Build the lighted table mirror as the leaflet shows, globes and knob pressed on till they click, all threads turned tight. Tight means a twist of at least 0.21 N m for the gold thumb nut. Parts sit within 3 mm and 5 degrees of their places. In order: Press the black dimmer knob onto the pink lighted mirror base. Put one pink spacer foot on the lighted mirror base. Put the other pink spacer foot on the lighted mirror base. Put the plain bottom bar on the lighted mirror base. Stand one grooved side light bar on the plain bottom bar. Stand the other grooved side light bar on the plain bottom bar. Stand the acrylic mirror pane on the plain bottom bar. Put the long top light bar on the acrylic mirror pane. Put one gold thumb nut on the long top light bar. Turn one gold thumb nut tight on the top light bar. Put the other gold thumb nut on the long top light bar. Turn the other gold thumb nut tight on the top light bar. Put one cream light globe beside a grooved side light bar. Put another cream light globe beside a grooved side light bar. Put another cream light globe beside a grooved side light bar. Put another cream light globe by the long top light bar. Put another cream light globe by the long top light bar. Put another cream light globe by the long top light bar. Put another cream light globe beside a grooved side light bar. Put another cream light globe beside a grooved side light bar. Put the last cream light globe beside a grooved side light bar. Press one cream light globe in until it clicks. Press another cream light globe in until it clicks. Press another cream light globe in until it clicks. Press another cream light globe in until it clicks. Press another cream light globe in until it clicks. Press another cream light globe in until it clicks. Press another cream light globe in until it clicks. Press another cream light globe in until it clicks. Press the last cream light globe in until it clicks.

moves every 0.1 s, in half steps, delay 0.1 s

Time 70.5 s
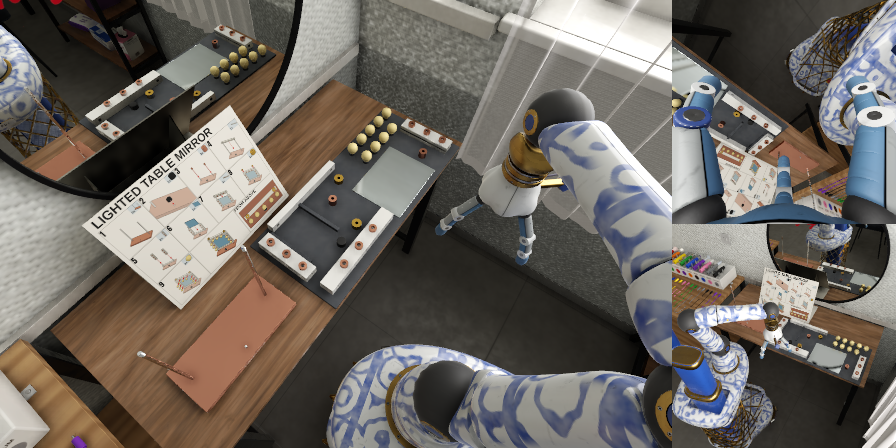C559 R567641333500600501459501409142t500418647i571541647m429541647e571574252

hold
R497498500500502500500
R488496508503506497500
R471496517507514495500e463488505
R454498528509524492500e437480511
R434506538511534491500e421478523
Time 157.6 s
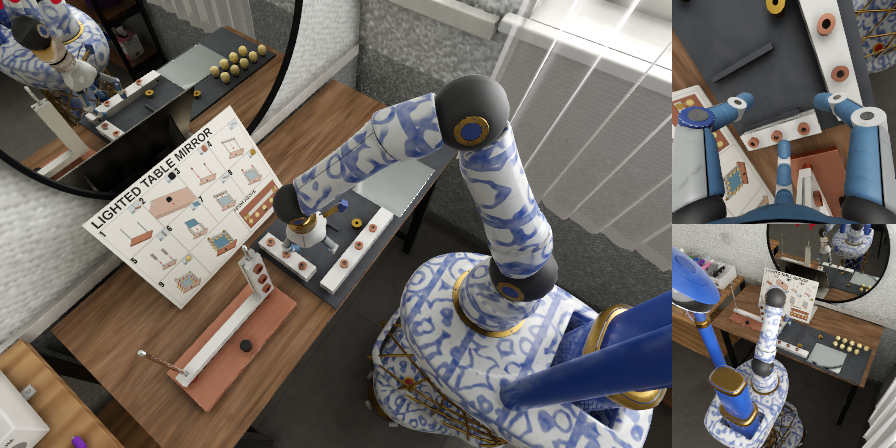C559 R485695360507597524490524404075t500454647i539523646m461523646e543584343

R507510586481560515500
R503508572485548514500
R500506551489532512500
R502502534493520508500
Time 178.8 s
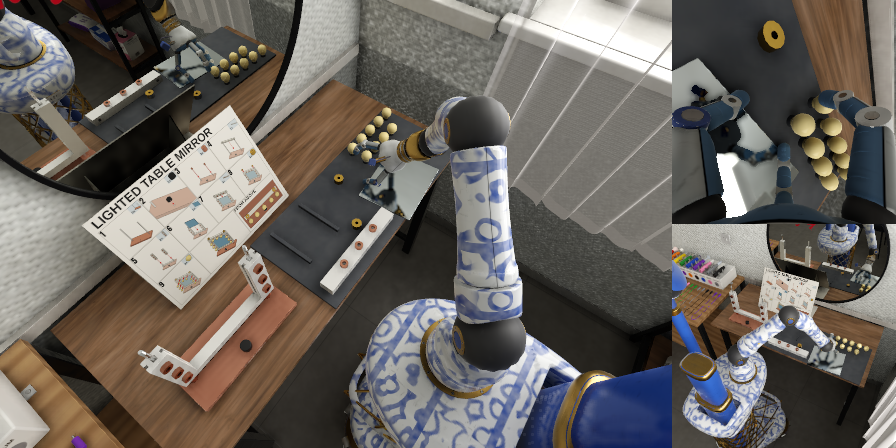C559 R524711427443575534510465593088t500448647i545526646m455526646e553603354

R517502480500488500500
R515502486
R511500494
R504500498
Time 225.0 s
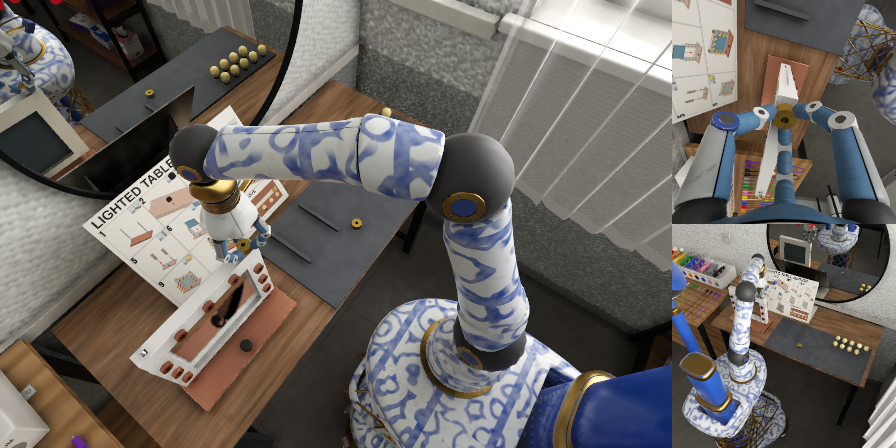C559 R455650329499600502550502414021t500482646i518510646m485510646e533577309

R502498501501622498500
R502498501500624500500
R502498501500624500500
R502498501500622500500t500518491i479487487m519485487
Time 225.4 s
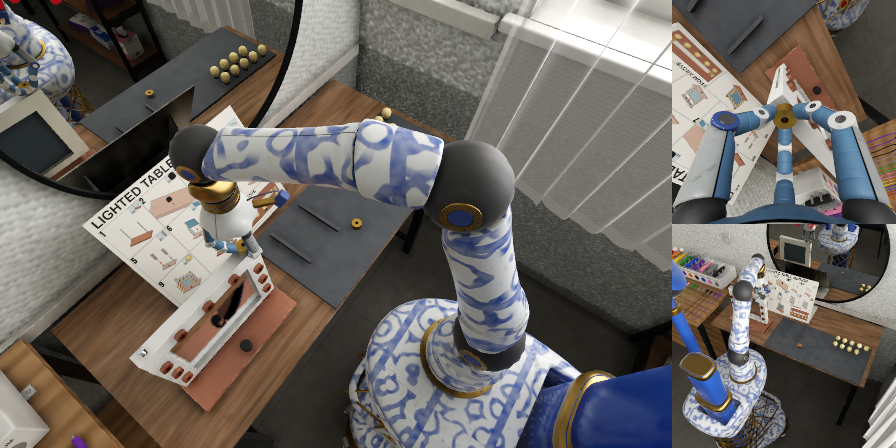C559 R456650330499600502455501411021t500482646i517509646m486510646e532576306

R502498501500622500500
R502498501500624500500
R503498500500624500500
R501498498500622500500
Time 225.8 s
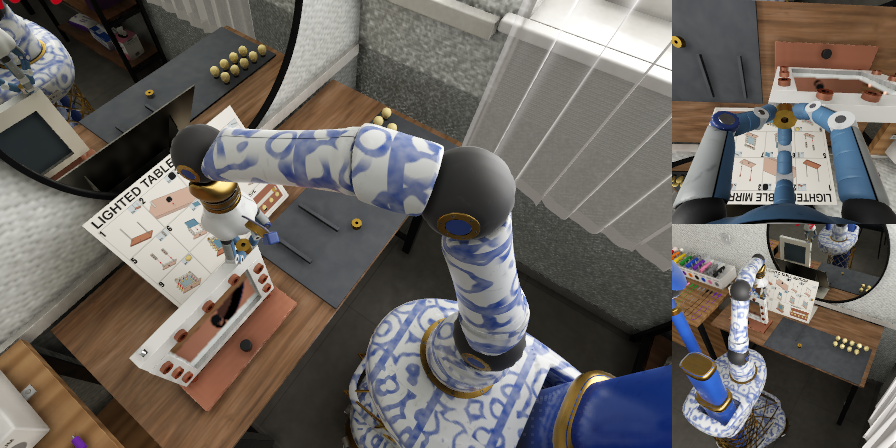C559 R456650330499600502402500478021t500482646i517509646m485510646e532576303

R501498498500622500500
R501498498500624500500
R501498498500624500500
R501498498500622500500
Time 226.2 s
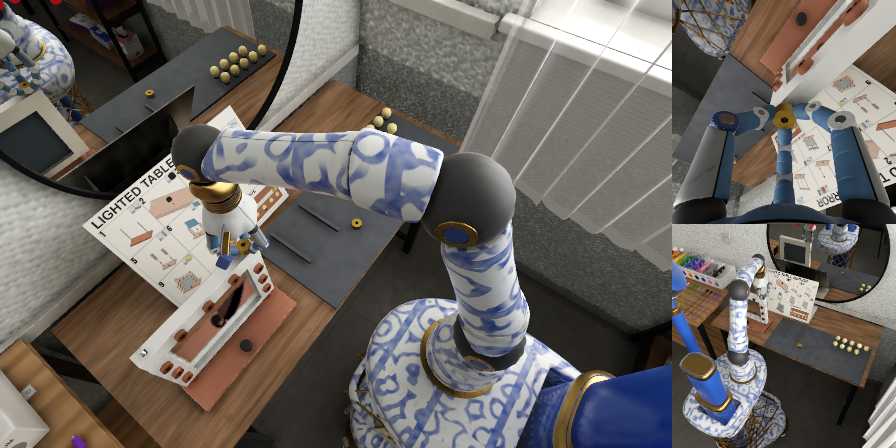C559 R456650330499600502422498562021t500482646i517509646m485510646e531576301

R501498498500622500500
R500498497500624500500t500517491m518484487
R498498499500624500500
R498498499500622500500
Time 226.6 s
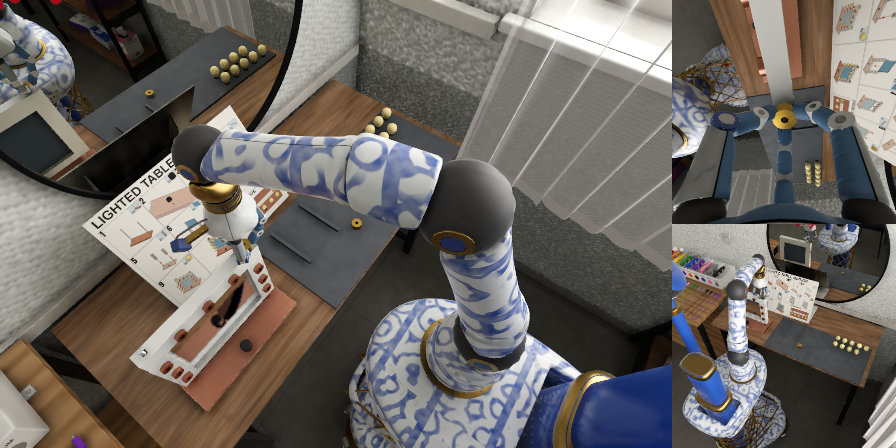C559 R456650329499600501487499599021t500482646i517510646m485509646e531575300

R498498499500622500500
R498498499500624500500t500518490
R498498499501624498500
R498498499501622498500t500516492i483488490m517487489e498500496
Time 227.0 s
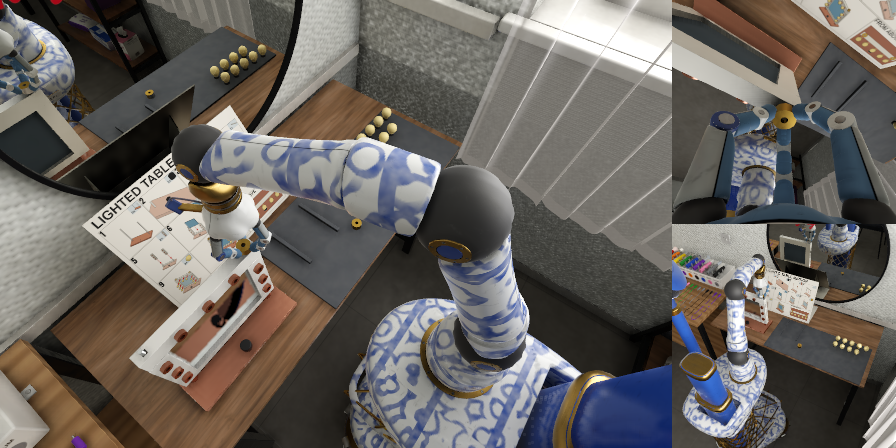C559 R456650329499600501569500573021t500482646i517510646m485509646e530576298

R497498500500622500500t500507497i492495496m507494496
R497496500502618501500t500499500i499500500m499500500
R498498499500544500500t500499500i501501500m499500500
R500498500500450500500t500498500i501500500m499500500
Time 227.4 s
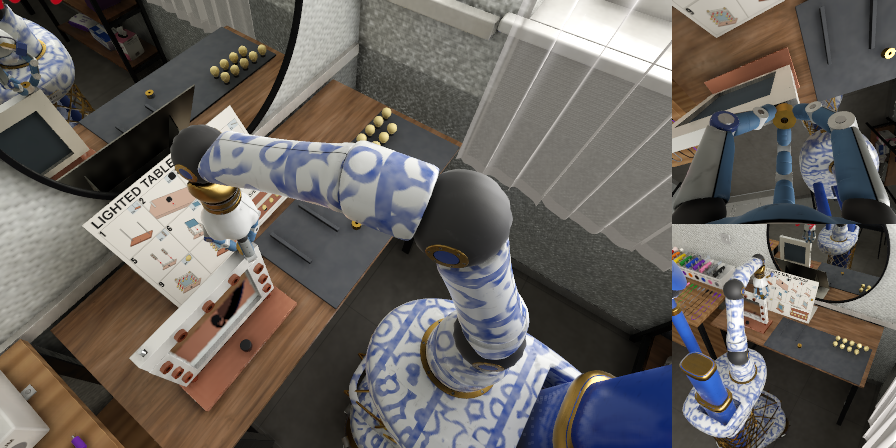C559 R456650329499600501600501495023t500481646i517510646m484510646e529576296

R502498501500392500500t500498500i501500499m498500499
R502498501500378500500t500495500i504500499m496502500
R502500501500378500500t500493500i506503500m494504500
R502500501500378500500
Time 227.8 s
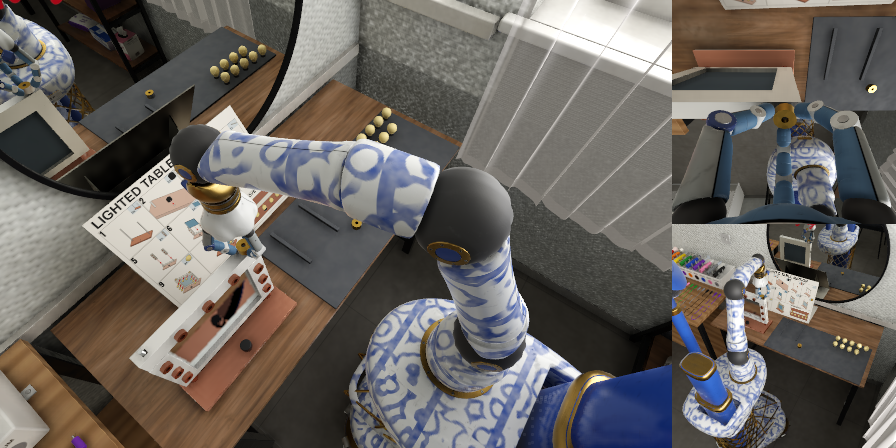C559 R456649329499600501587500549028t500478646i519511646m482510646e530576298

R502500501500376500500i503502500
R502500501500376500500i501501500
R502500501499378502500m499501500
R502500501499378502500
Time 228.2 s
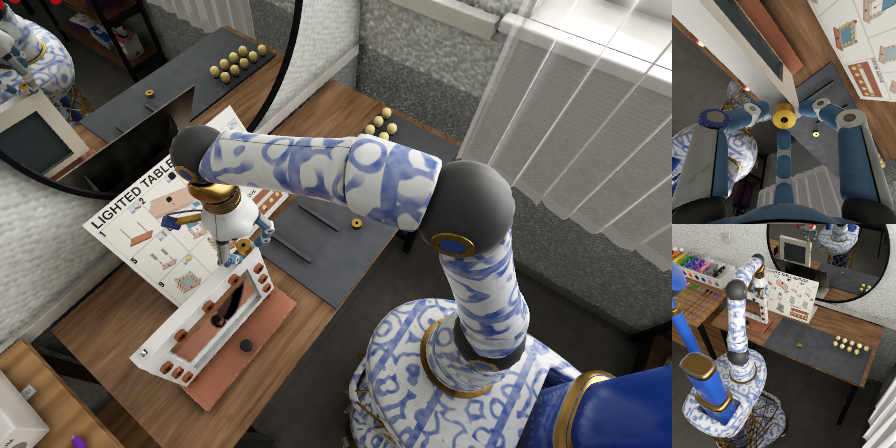C559 R456650329499600502506498600039t500472646i524514646m477514646e531575300

R500500503500378500500
R499500502500376500500
R499500502500376500500
R500500500500378500500
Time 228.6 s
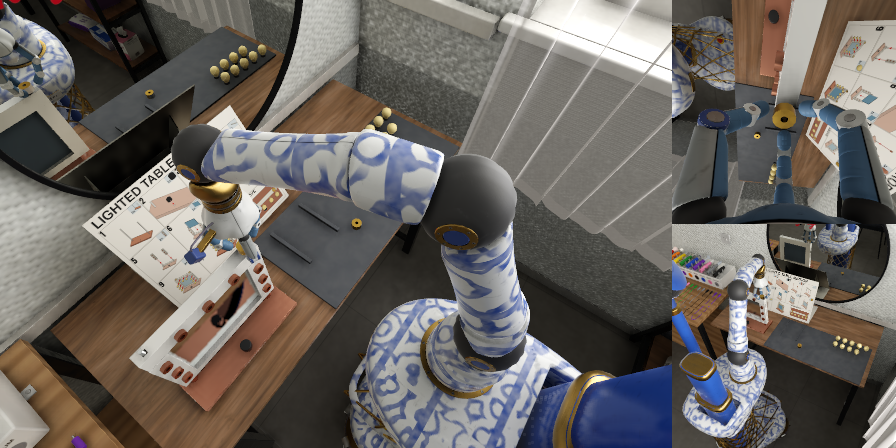C559 R456650330499600502435498576040t500472646i524514646m476514646e531575302

R500500500500378500500
R499500502500378500500
R499498502500376500500
R500498500500376500500
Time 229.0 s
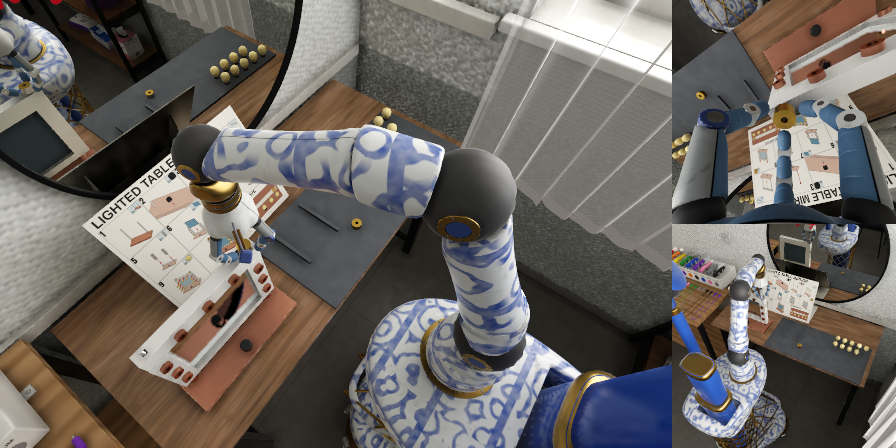C559 R456650330499600502400499498040t500472646i524514646m476514646e532576304

R498500499500378500500
R498500499500378500500
R500500500500378500500
R500500500500376500500
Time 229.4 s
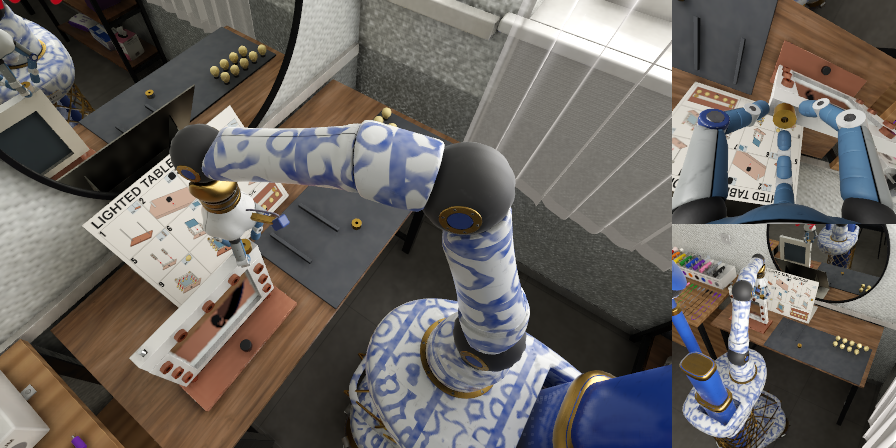C559 R456650330499600502448501415040t500472646i524514646m476514646e533576307

R500500500500376500500
R498500499500378500500t500501500m501499500
R500498497500378500500t500507500i495497500m505496500
R501498498500378500500t500508500i493496500m507496500
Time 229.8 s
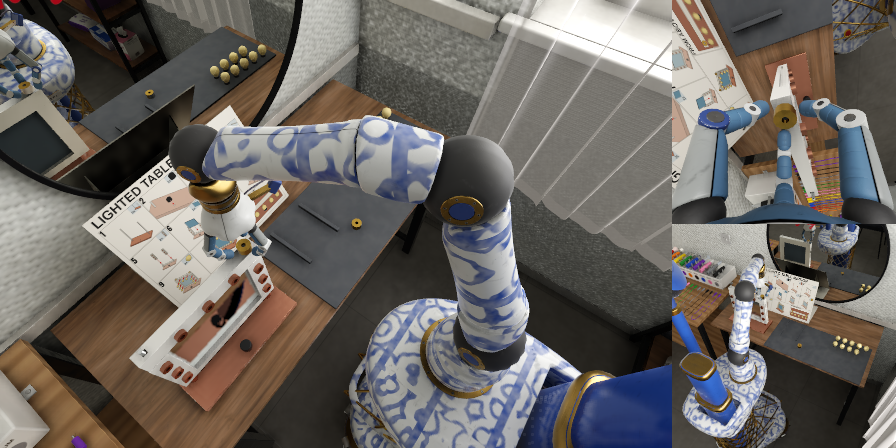C559 R455650329500600502533502406039t500473646i524514646m476514646e533577310

R503500500499378502500t500504499i494497498m505497498
R503500500499380502500t500500501i500500501m501500500
R500500500500416500500t500503501i501500501m503498501
R500500500500464500500i502501501m502499501
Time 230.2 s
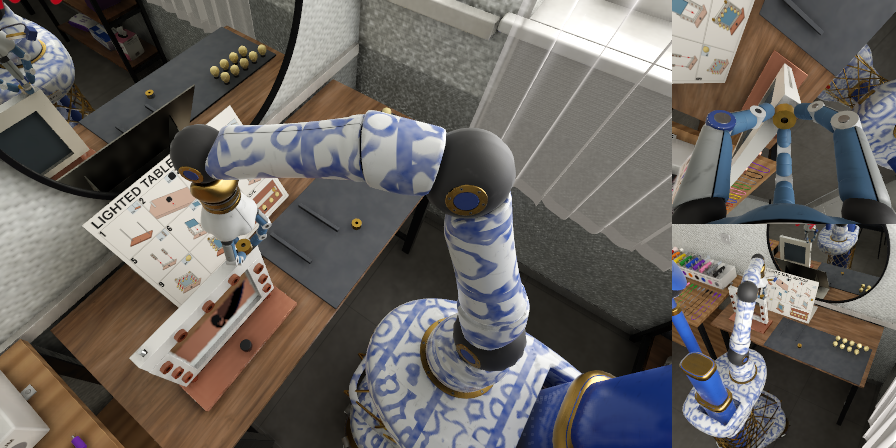C559 R456650329499600502589502455027t500478646i519511645m482511645e534577312

Rt500504500m503498501
R501498498500500500500t500507497i491494496m508496496
R500500500500504500500t500509495i487492495m511494494
R500500500500540500500i489494496m509495495
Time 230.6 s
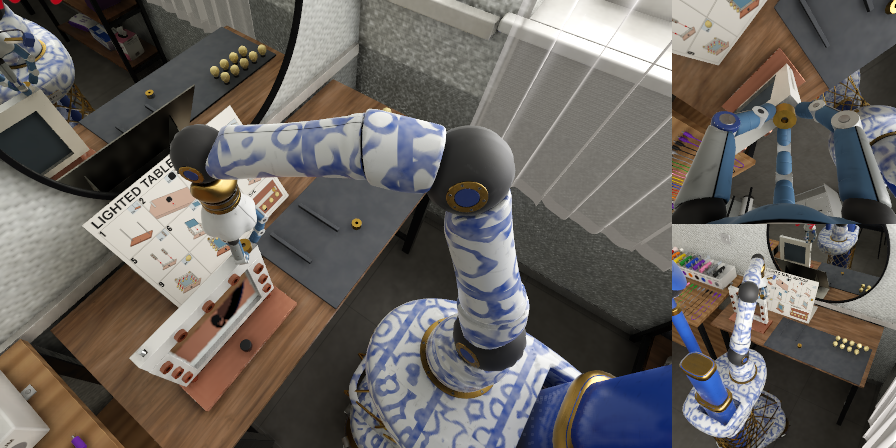C559 R456650329499600502595501470025t500481647i519511646m483510647e534577313

R500498500500586500500t500509496i490494496m510494495
R500498500500614500500t500512495i487493494m513492493
R500498500500622500500t500514493i484491491m516490490
R502498501500624500500t500516492i481490490m517489489
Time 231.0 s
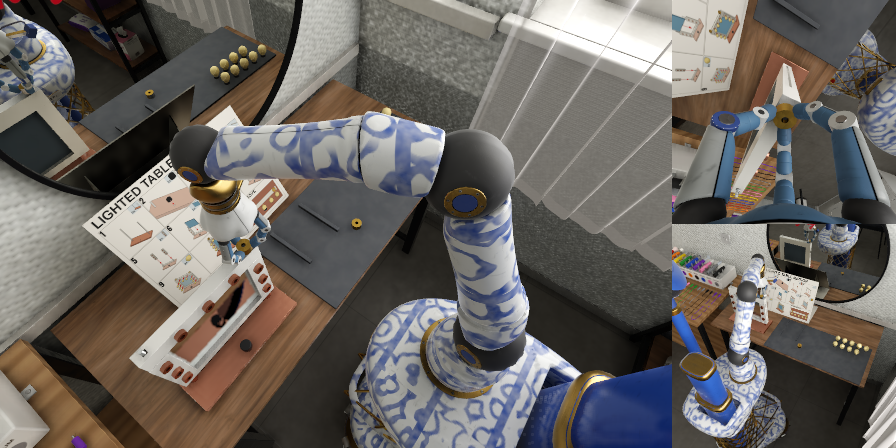C559 R455650329499600502568502427021t500482646i517510646m485509646e534577311

R502498501500624500500t500517491i479489488m519488487
R502498501501624498500t500518490i478488487m520488487
R502498501500624500500
R502498501500622500500
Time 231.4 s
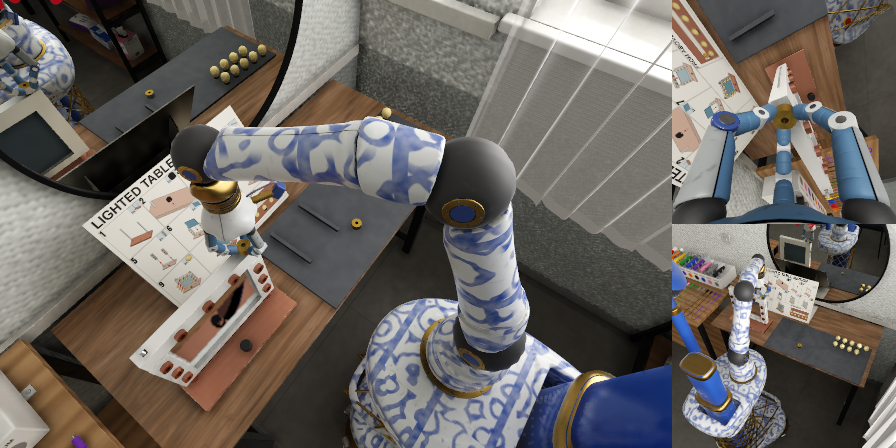C559 R456650330499600502475502403020t500482646i517510645m485508646e533576307

R500498500500622500500
R500498500500622500500
R500498500500624500500
R501498498500624500500
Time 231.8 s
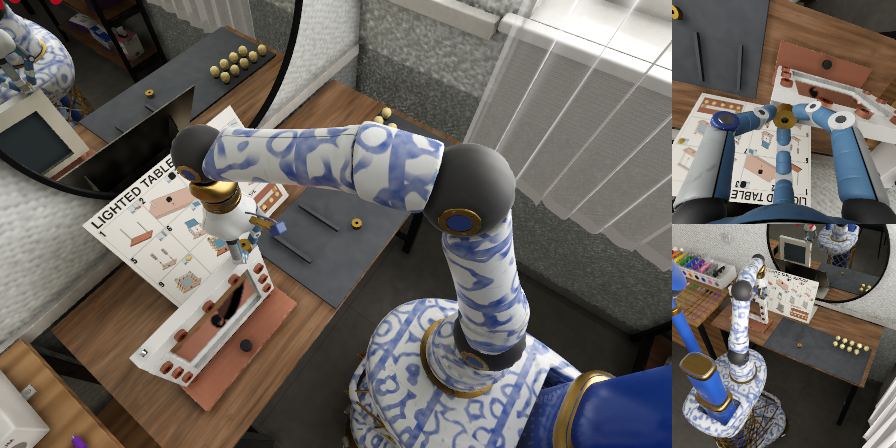C559 R456650330499600502410500457020t500482646i517510645m485508645e532576304

R501498498500624500500
R500498500500622500500
R500498500500622500500
R500498500500624500500
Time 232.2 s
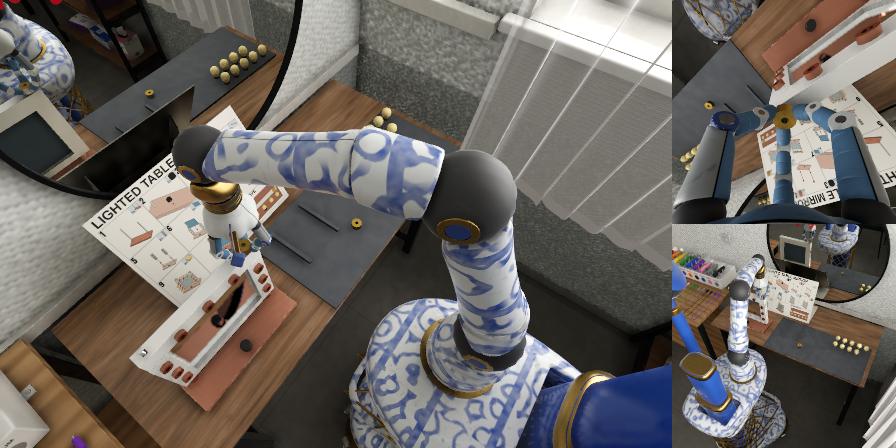C559 R456650330499600502410498543020t500482646i517510645m485508645e531575302

R501498498500624500500
R501498498500624500500
R500498500500622500500
R500498500500622500500
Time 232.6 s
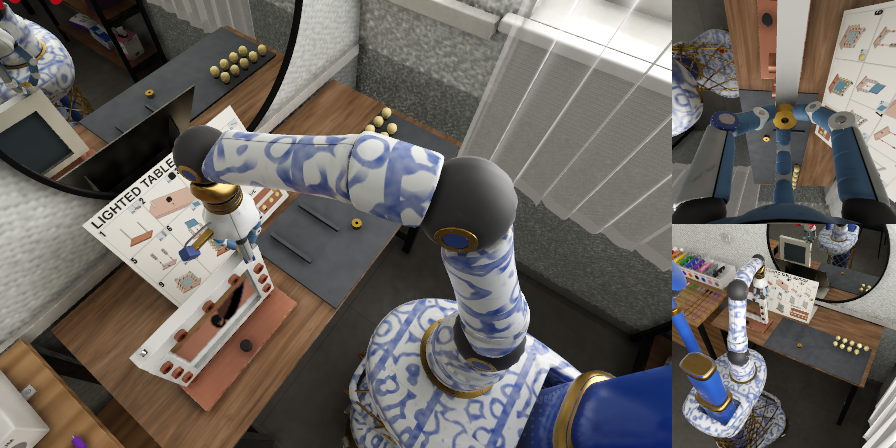C559 R456650329499600502476498597020t500482646i517510645m485508645e531575300

R500498500500624500500
R500498500498624499500
R500498500498624499500
R500498500500622500500
